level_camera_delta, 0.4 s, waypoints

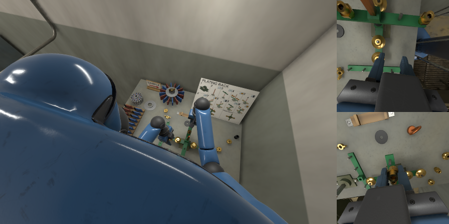R 174 719 309, 1 100 -1, 94 -1 -33, 25. L 15 748 194, 31 94 -15, -44 0 -90, 39. Base. Camera 1751, 0 88 48, 100 0 0

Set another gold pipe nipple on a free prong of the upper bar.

R495507508500501500489 L500500499500500500500 B500500500
